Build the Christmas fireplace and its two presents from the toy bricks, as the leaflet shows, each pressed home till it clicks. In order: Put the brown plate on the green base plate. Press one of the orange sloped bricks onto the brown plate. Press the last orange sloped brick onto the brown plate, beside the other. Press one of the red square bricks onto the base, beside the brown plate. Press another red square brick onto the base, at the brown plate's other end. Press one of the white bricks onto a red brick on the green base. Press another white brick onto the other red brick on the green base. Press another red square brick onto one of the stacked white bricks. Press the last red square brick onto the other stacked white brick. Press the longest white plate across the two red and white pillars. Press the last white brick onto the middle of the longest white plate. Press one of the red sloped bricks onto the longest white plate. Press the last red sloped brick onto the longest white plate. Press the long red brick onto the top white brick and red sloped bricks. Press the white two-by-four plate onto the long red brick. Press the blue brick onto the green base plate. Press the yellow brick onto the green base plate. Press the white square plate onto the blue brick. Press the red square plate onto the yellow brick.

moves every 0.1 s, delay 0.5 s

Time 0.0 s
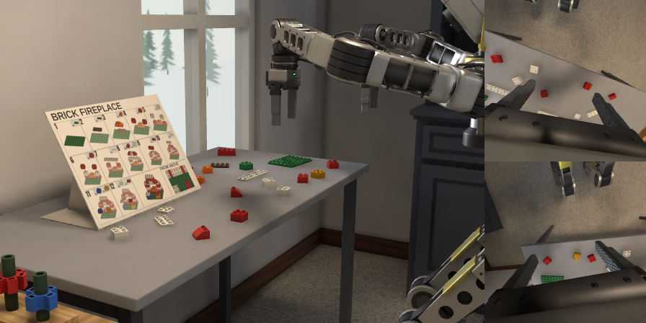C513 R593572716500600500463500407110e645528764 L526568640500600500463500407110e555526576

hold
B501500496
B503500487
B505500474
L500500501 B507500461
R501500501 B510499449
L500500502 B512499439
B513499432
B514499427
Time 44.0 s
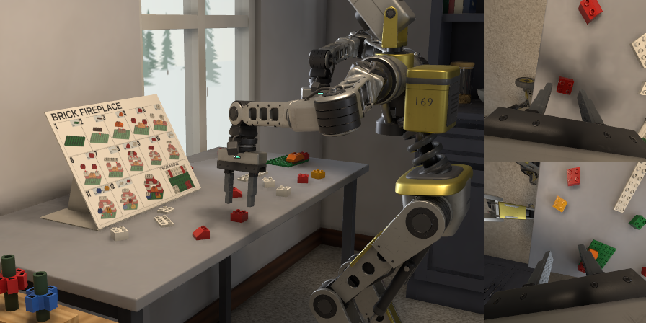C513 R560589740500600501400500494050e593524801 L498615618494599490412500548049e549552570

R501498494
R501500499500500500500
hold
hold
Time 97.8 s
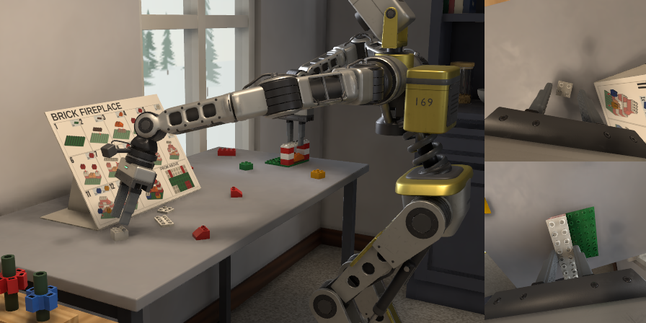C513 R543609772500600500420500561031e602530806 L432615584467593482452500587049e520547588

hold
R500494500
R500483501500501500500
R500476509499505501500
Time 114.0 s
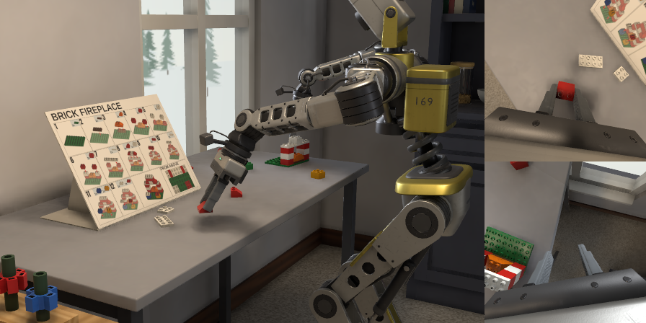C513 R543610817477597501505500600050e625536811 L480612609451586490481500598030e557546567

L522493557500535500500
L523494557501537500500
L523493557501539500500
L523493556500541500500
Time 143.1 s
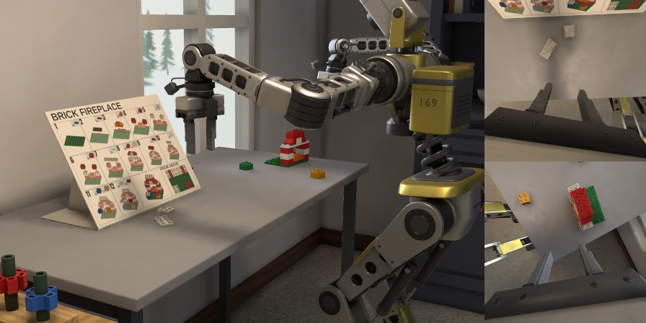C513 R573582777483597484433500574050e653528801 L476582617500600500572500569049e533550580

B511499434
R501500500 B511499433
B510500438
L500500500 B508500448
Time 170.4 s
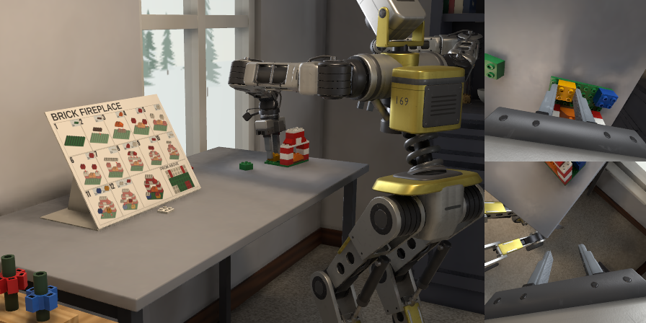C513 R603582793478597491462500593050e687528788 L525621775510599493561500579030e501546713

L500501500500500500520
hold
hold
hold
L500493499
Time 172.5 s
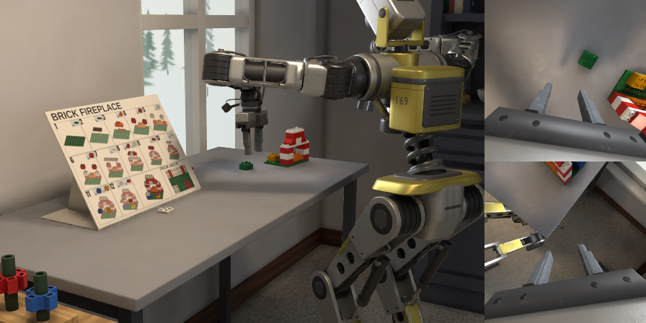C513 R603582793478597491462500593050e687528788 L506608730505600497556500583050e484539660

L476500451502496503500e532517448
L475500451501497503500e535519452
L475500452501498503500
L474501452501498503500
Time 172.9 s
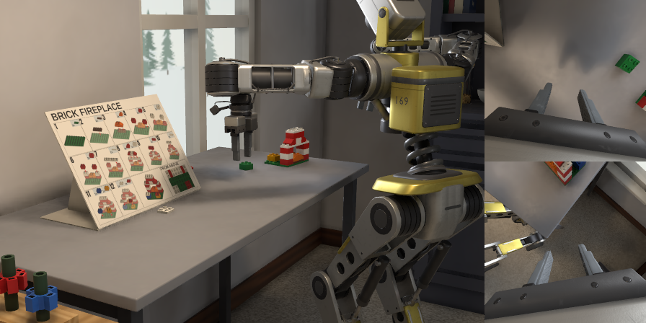C513 R603582793478597491462500593050e687528788 L497608708501600499553500585050e491544634

L473501452501498503500
L472501453501498503500e532511477
L471501454501498503500e527509483
L470502454e522506487
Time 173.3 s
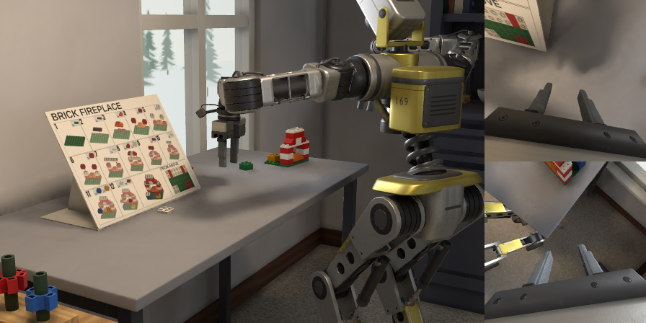C513 R603582793478597491462500593050e687528788 L487608687497600502549499587050e506552613

L469503454500499502500e516502491
L468504457500498502500e510503495
L468505458e504501498
L469507462500499501500e500500500
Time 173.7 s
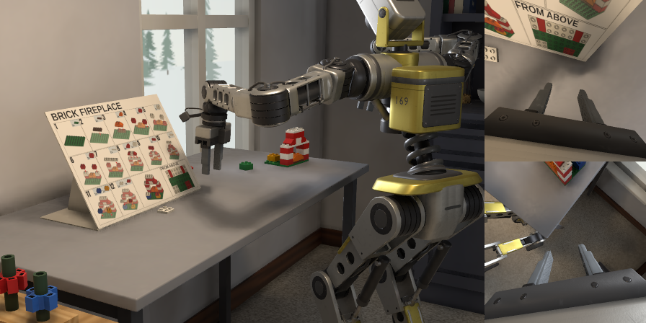C513 R603582793478597491462500593050e687528788 L475608667493600505546499589050e520556603

L472509468e496500502
L478510478500500501500
L487512487500500501500
L494510494
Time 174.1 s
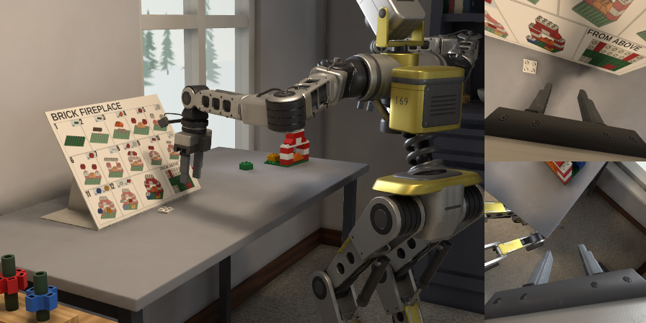C513 R603582793478597491462500593050e687528788 L463609647490599505544500590050e525557601

L498505498
hold
hold
L500508500
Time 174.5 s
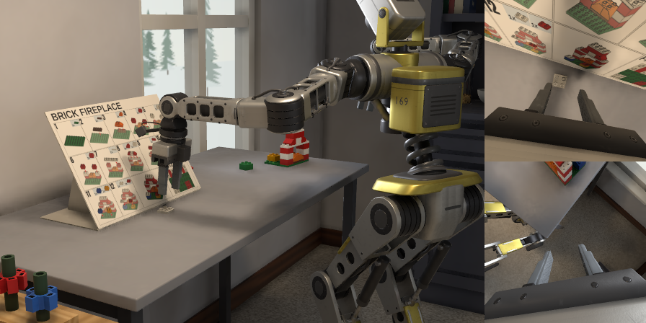C513 R603582793478597491462500593050e687528788 L452613635490599505543500590050e523557602

L500516500
L499519501
L499516501e499506502
L500511500
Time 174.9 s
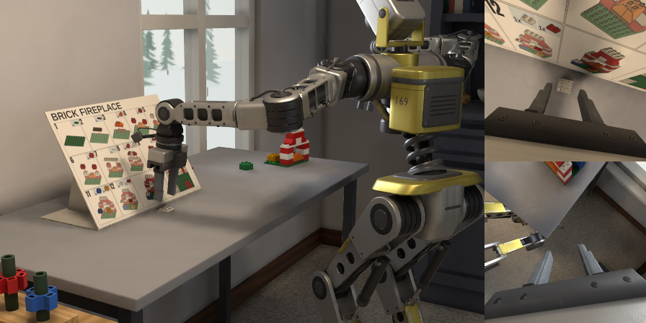C513 R603582793478597491462500593050e687528788 L451615634489599505543500590050e523557602

L500506500
L500503500
hold
hold
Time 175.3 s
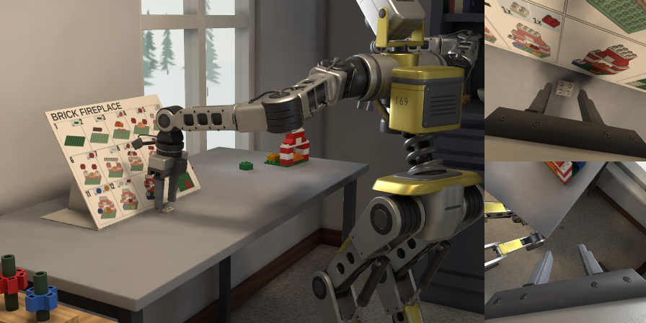C513 R603582793478597491462500593050e687528788 L451622634489599505543500590050e522558602

hold
L500499500500500500460
L500500500500500500460
L500500500500500500464
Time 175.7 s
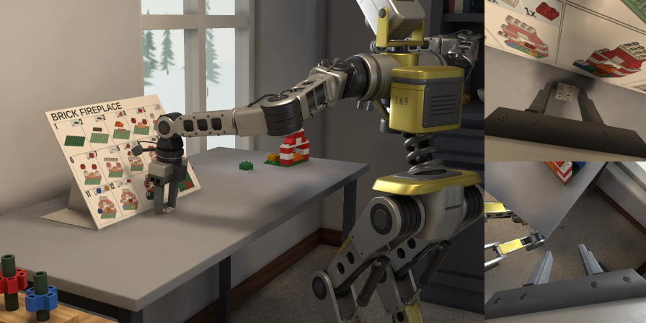C513 R603582793478597491462500593050e687528788 L451624634489599505543500590050e522559602

hold
L501493501500501500500
L502481502500502500500
L506471510500505500500
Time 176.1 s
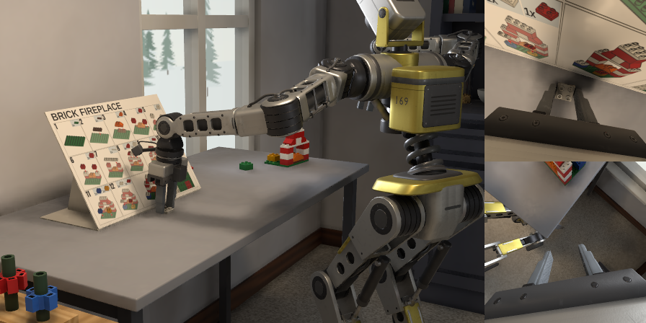C513 R603582793478597491462500593050e687528788 L451624634489599505543500590030e522559602

L512466522500508500500e502496498
L518468533500511500500e499497500
L523474541500513500500e496497502
L525481545500516499500e492497504
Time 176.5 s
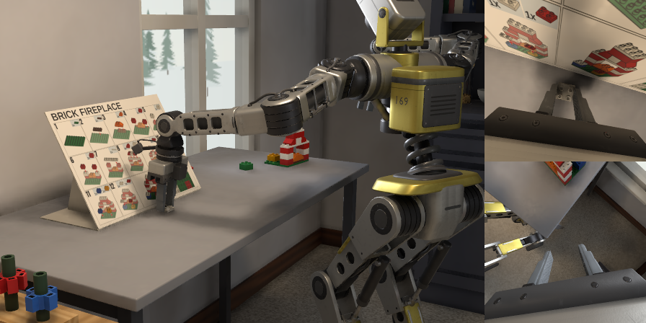C513 R603582793478597491462500593050e687528788 L451620635489599505545500589030e523558602

L526485547500518499500e488498507
L527488548500521499500
L527490549500524500500
L527492548501527500500
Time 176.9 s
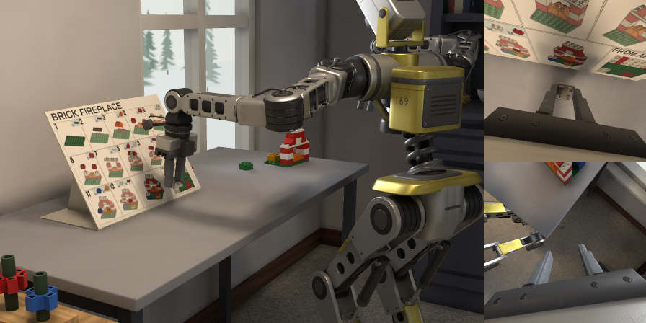C513 R603582793478597491462500593050e687528788 L458607647489599507558501582030e523556602

L528494549501530500500e477496518
L528496549500534499500
L528496549500537499500
L528498548500539500500
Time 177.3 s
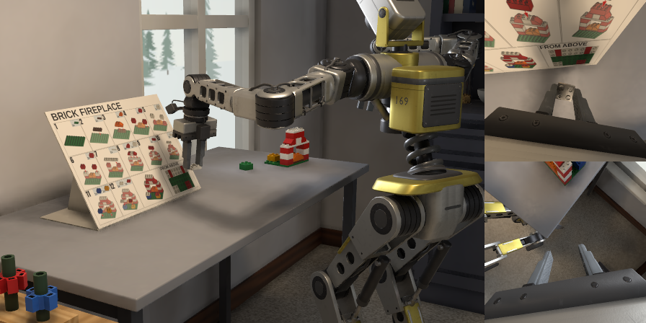C513 R603582793478597491462500593050e687528788 L469602668492599509580501560030e516554605

L528499547501541500500
L527499547501542499500
L527499546500543499500
L526500545500543500500
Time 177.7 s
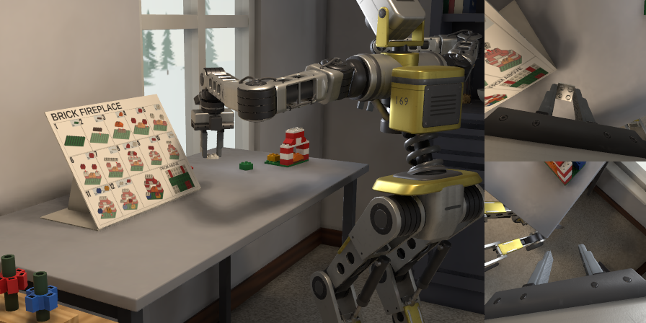C513 R603582793479597491462500593050e687528788 L481600689498599511599500515030e505550615

L526501545501543500500
L527502545501542500500e485485555
L527502546501542500500e489484560
L526502547501541500500e494488562
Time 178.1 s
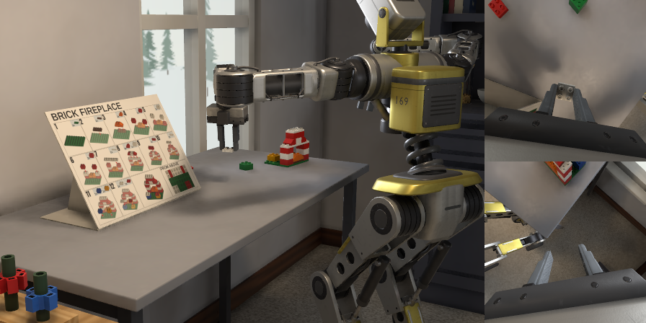C513 R603582793478597491462500593050e687528788 L492599709506599510589499455030e493544631

L527504547500539499500
L527505547500536500500
L527504547501533500500
L527505547501530500500
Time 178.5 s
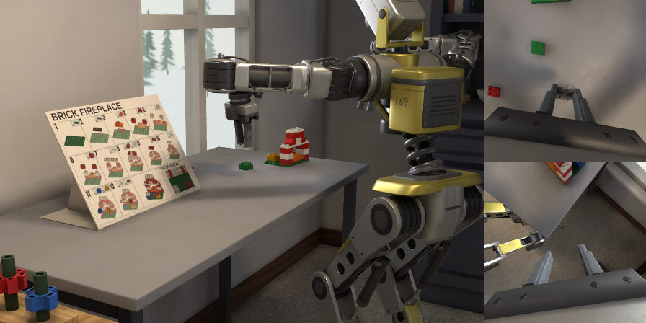C513 R603582793478597491462500593050e687528788 L503600729510599505546500411030e485538655

L527506547501527500500
L527507547500523500500
L526507548501520500500
L526509547501517500500
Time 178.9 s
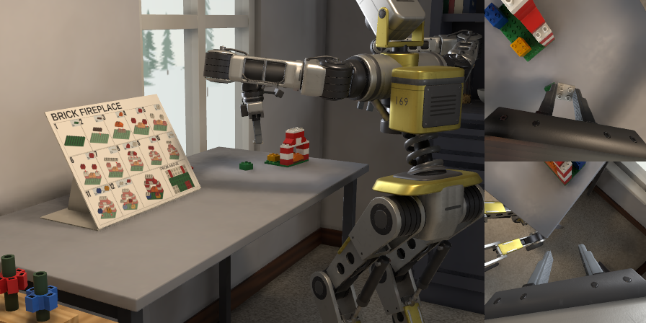C513 R603582793479597491462500593050e687528788 L515602749512599499493499400030e486537682

L525512546501514500500
L523514543501512500500
L519516536501509501500
L513517525501506501500
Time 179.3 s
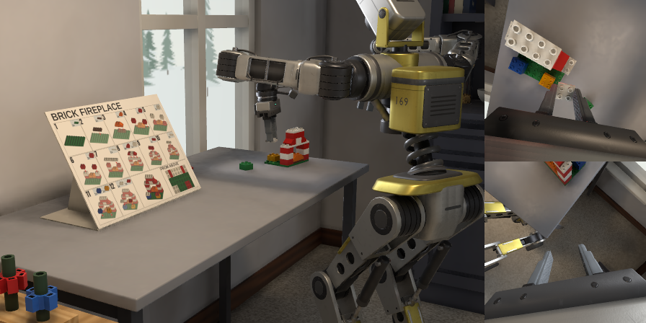C513 R603582793479597491462500593050e687528788 L526605769511599494459500409030e496539705

L506517514500504500500
L501513505500502500500
L500506501
hold
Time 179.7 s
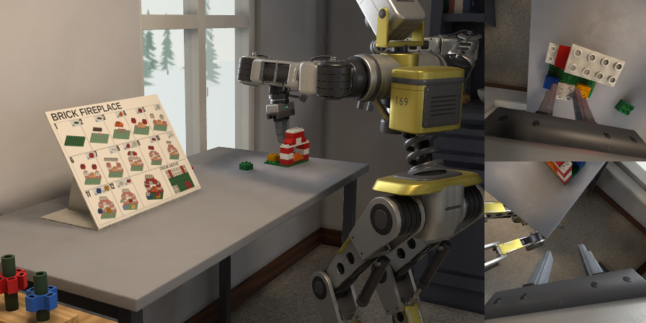C513 R603582793479597491462500593050e687528788 L536610787510599493443500418030e510545723

hold
L500501500
L500502500
L500504500
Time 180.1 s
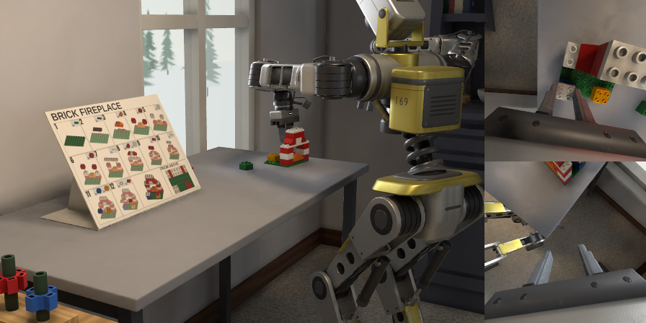C513 R603582793478597491462500593050e687528788 L538616791510599492439500421030e515548726

L500504500
L500503500
L500504500501500500500
L500508500
L500511500
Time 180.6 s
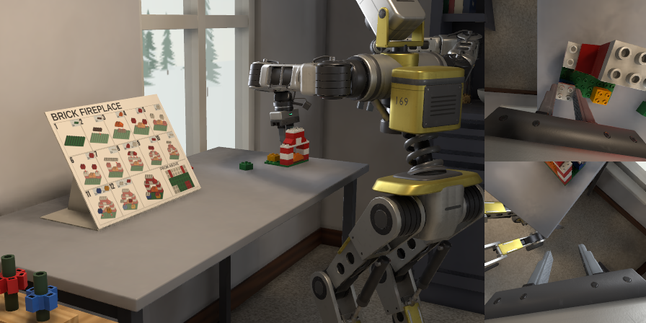C513 R603582793478597491462500593050e687528788 L538616791510599492440500420030e515548726

L500508500
L500503500
L500502500
hold
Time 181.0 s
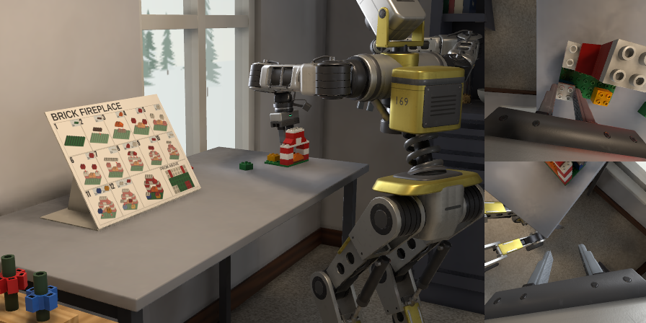C513 R603582793478597491462500593050e687528788 L538617791510599493439501420030e515549726

hold
L500506500
L500510500
L500513500
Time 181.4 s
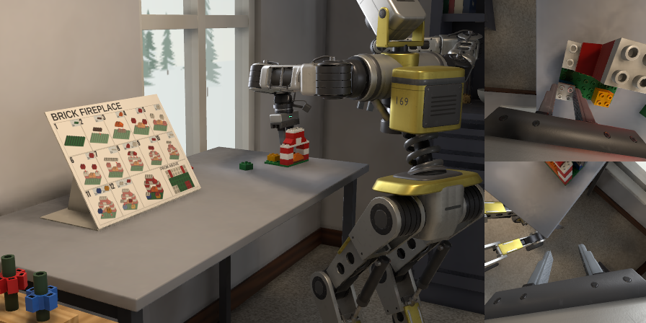C513 R603582793478597491462500593050e687528788 L538618791510599493439501420030e515549726

hold
L500509500
L499503500e500497501
L499502500
hold
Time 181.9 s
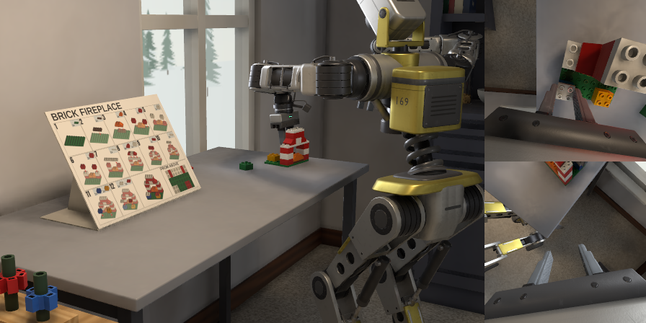C513 R603582792478597491462500593050e687528788 L538618791510599493439501420030e515549726

L500502500
hold
L500502500499500500519
hold
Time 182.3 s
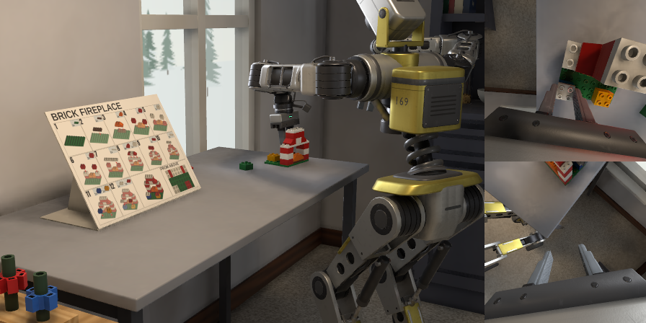C513 R603582793478597491462500593050e687528788 L537618791510599493439501420030e515548726

hold
hold
L500497500
L498486500501499500500
L494475498501498500500
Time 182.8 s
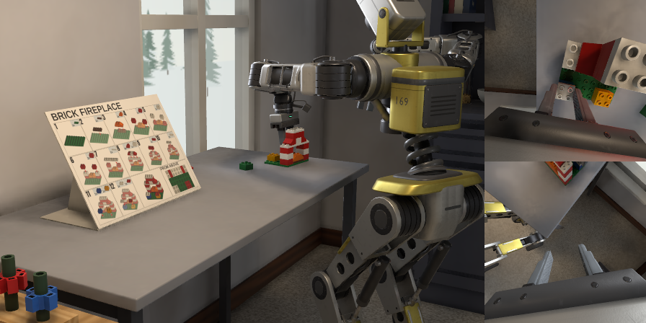C513 R603582793478597491462500593050e687528788 L538618791510599493439500420049e516549727

L479471490500495501500
L464474483500492501500
L453481479501487501500
L450488477500484501500
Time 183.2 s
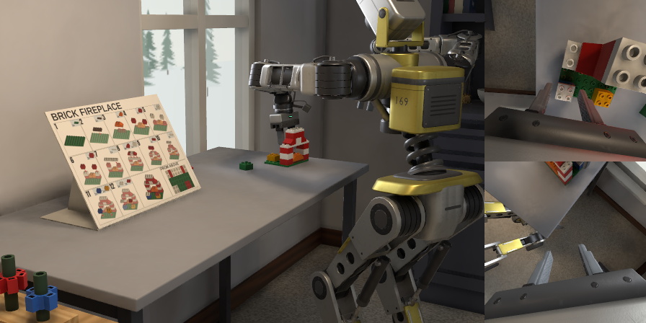C513 R603582793478597491462500593050e687528788 L537616791510599493440500420049e515547726

L448493477500480502500
L447496476500476502500
L447498476501472503500
L447499477501469503500
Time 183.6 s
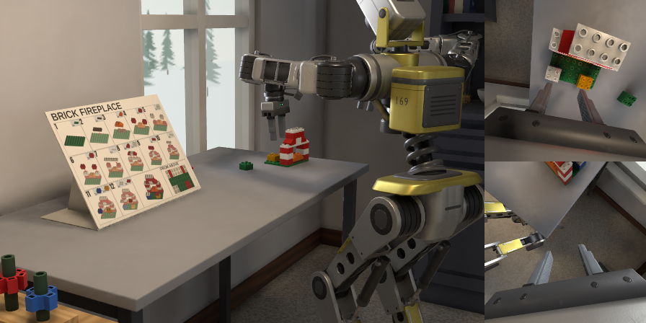C513 R603582793478597491462500593050e687528788 L524605785509599495450501413049e505541717

L447501477500469503500e486497473
L447502476499470503500e489498476
L447504476499472503500e491500481
L447505476499475503500e493503483
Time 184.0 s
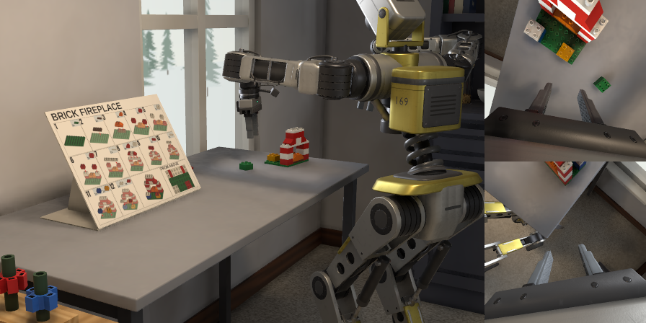C513 R603582793478597491462500593050e687528788 L502603774507600499482500402049e494539703

L448508476499480502500e495505487
L450512477499485502500e497507491
L458517480500489501500e498507496
L467521484500492501500e499511499
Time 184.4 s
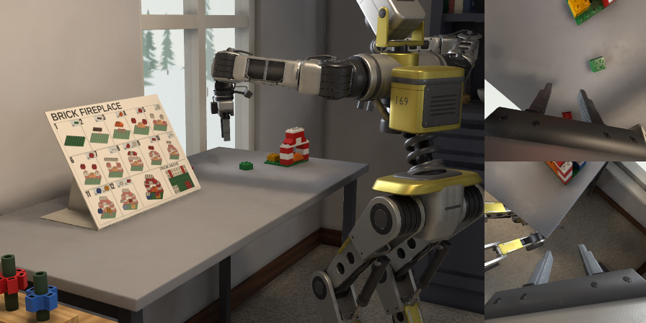C513 R603582793478597491462500593050e687528789 L479604764503600501527500404049e489539693

L480520491500496501500
L491517496500498501500
L498510500
hold
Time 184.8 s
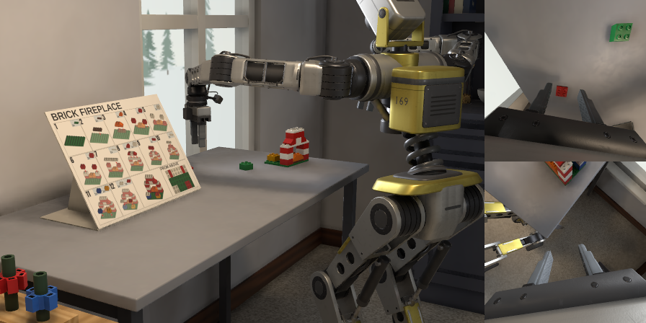C513 R603582793478597491462500593050e687528788 L459609754501600500549500413049e488541689

hold
hold
L501508501
L501517501
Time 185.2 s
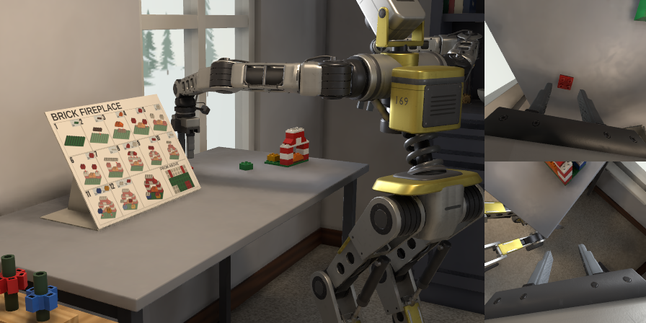C513 R603582793478597491462500593050e687528788 L453616751500600500553500415049e488545690

L501520501
L500516500
L500511500
L500506500
L500503500
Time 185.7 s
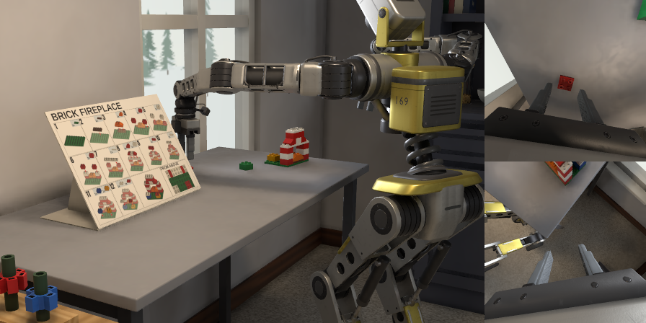C513 R603582793478597491462500593050e687528788 L453618752500600500553500415049e488547690

hold
hold
hold
L500499500500500500460
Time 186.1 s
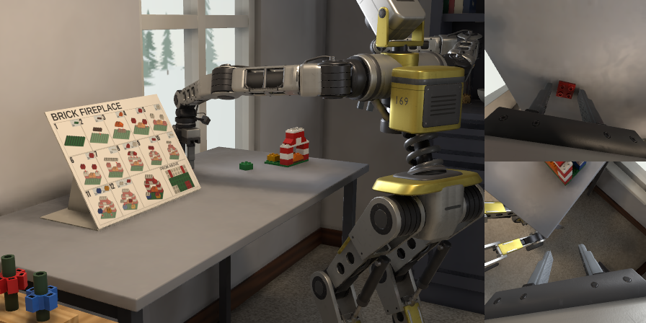C513 R603582793478597491462500593050e687528788 L454624752500600500553500415049e489550692

L500499500500500500460
L500500500500500500460
L500500500500500500490
L501494500500500500490
L502481501500501500490
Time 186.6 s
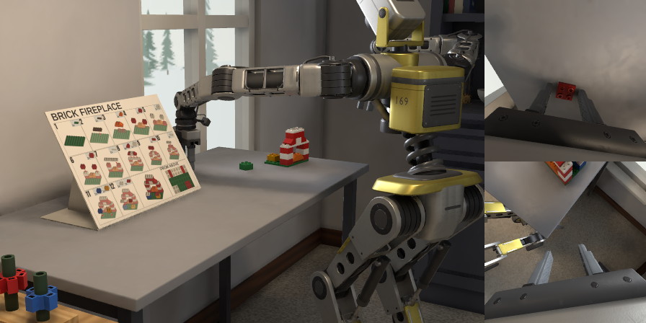C513 R603582793478597491462500593050e687528788 L454625752500600500553500415049e489550692

L512472504500504500500
L527469509499509500500
L540474513499514500500
L547480515500518499500
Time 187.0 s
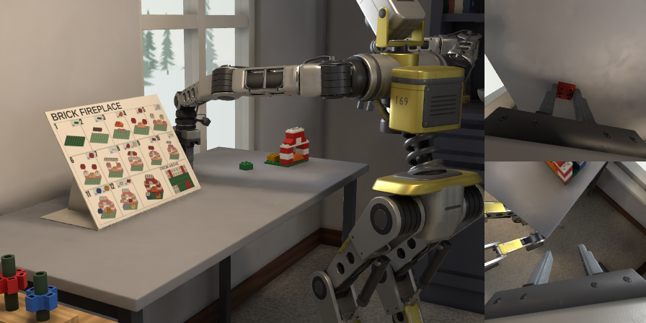C513 R603582793478597491462500593050e687528788 L454624752500600500553500415030e489549691

L551486516500524499500
L552490516500529500500e503491509
L553493517500533500500e505492512
L553495517500535499500e507495517
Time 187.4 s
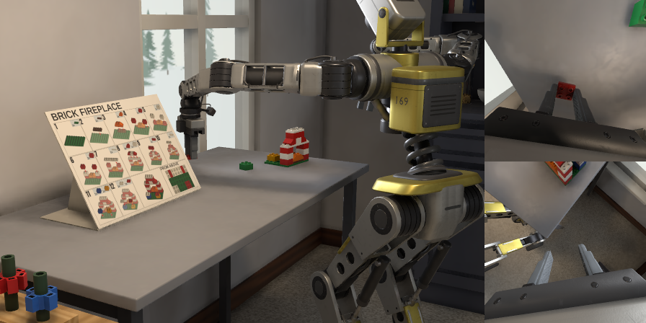C513 R603582793478597491462500593050e687528788 L461613755499600500545500411030e488543689

L553497517499535499500e509498520
L552497517500532500500e510497521
L552501517500528500500
L552505516500522500500
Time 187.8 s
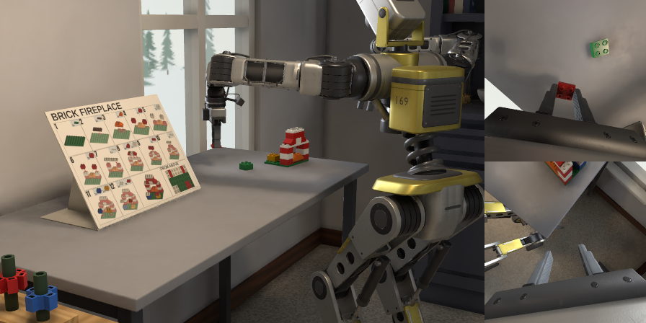C513 R603582793479597491462500593050e687528789 L483607762499600500509500400030e489539691

L546511515500516500500
L537517512500511499500
L524520508500507499500
L512518504501504500500
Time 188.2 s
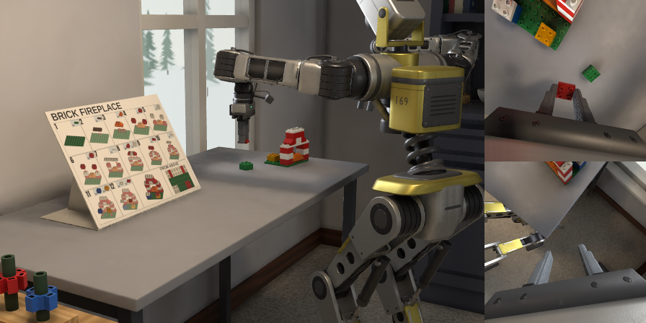C513 R603582793478597491462500593050e687528789 L505606769500600500461500408030e493538701

L504513501
L501506500
hold
hold
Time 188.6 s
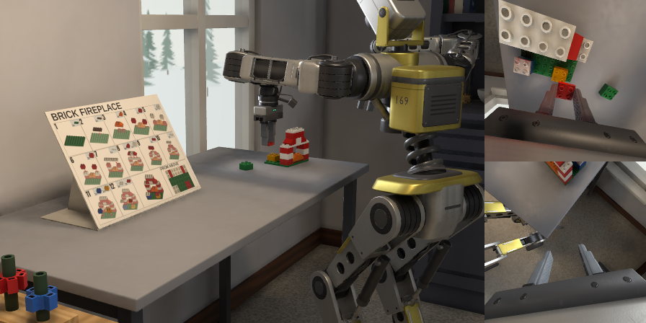C513 R603582793479597491462500593050e687528789 L523611775500600500441500419030e499541710

L500502500
L500503500
L500503500
L500503500
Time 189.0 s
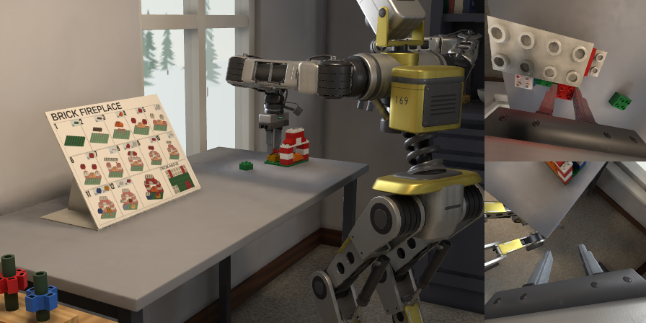C513 R603582793478597491462500593050e687528789 L525616776500600500439500421030e499543711

L500504500
L500505500
L500508500
L500511500
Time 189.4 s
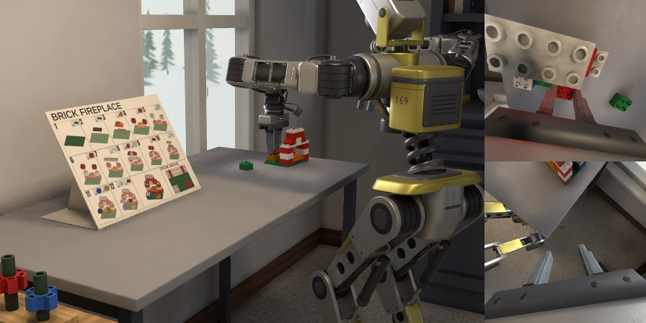C513 R603582793478597491462500593050e687528789 L525617776500600500439500420030e499544711

L500507500
L500503500
L500502500
hold
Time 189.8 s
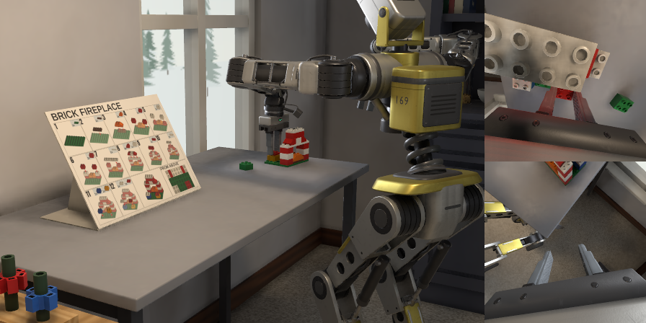C513 R603582793478597491462500593050e687528789 L525618776500600501439500420030e499544711

hold
L500502500500500500519
hold
L500501500
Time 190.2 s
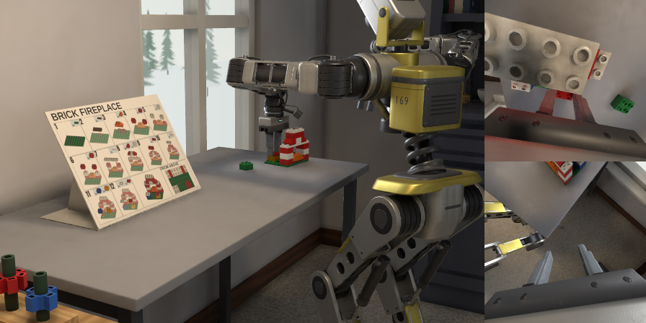C513 R603582793478597491462500593050e687528789 L525618776500600501439500420030e499544711

hold
L500494500
L500483501
L499472507
L497465516
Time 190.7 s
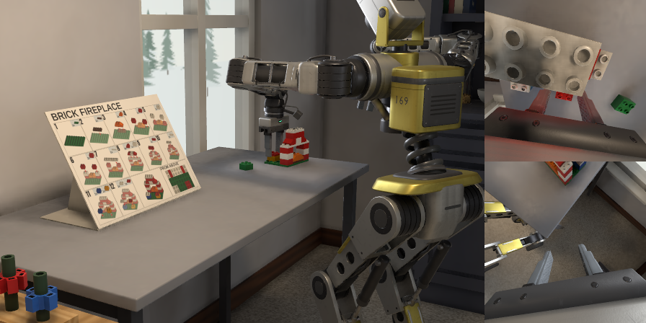C513 R603582793478597491462500593050e687528789 L525619776500600501439500420049e499545711

L497465526
L496469534
L495474535
L496479531
